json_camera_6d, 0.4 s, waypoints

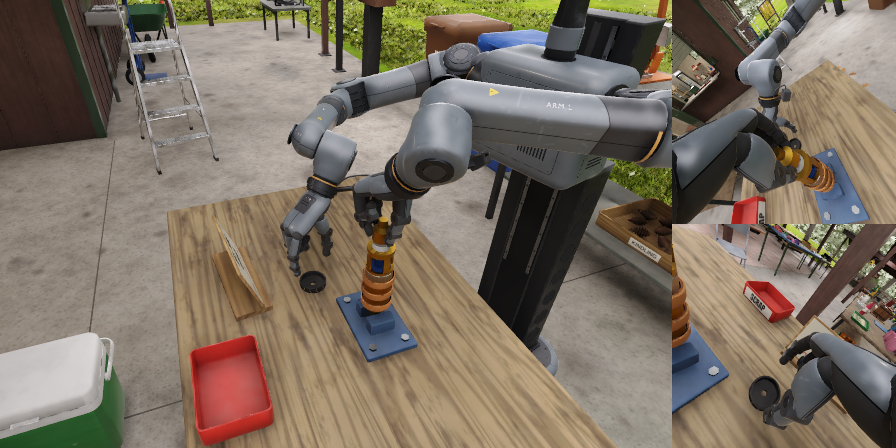R -53 72 861, 7 85 52, -76 38 -52, 45, tips 17 4 124, 27 88 125, 6 44 75, -13 41 66. L 75 12 679, -1 82 58, 53 49 -69, 22, tips 17 -28 123, 25 -68 125, 6 -65 124, -14 -43 56. Base. Camera 625, 1 -82 -58
{"right": {"position": [-0.053, 0.072, 0.861], "rotation": [0.640, 0.360, -0.679, -0.765, 0.383, -0.518], "gripper": 0.045, "thumb": [0.017, 0.004, 0.124], "index": [0.027, 0.088, 0.125], "middle": [0.006, 0.044, 0.075], "ring": [-0.013, 0.041, 0.066]}, "left": {"position": [0.075, 0.012, 0.679], "rotation": [0.845, -0.299, 0.443, 0.535, 0.492, -0.687], "gripper": 0.022, "thumb": [0.017, -0.028, 0.123], "index": [0.025, -0.068, 0.125], "middle": [0.006, -0.065, 0.124], "ring": [-0.014, -0.043, 0.056]}, "base": [0.000, 0.000, 0.000]}

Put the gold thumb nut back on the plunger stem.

{"right": {"position": [-0.052, 0.071, 0.861], "rotation": [0.632, 0.359, -0.687, -0.772, 0.377, -0.512], "gripper": 0.045, "thumb": [0.017, 0.005, 0.124], "index": [0.027, 0.088, 0.125], "middle": [0.006, 0.043, 0.075], "ring": [-0.013, 0.041, 0.066]}, "left": {"position": [0.076, 0.012, 0.681], "rotation": [0.958, 0.174, -0.226, -0.285, 0.553, -0.783], "gripper": 0.008, "thumb": [0.019, -0.039, 0.120], "index": [0.024, -0.061, 0.123], "middle": [0.006, -0.063, 0.123], "ring": [-0.013, -0.042, 0.056]}, "base": [0.000, 0.000, 0.001]}
